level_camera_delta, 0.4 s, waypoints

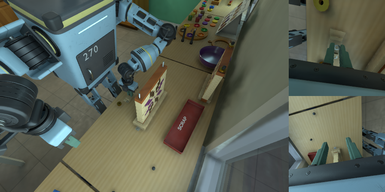R -234 391 126, 1 100 1, -86 0 52, 46. L -108 699 520, 0 100 0, 86 0 -51, 14. Base. Camera 733, -2 81 58, 100 2 0

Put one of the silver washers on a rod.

R500500500 L556351484500500500486 B500500500
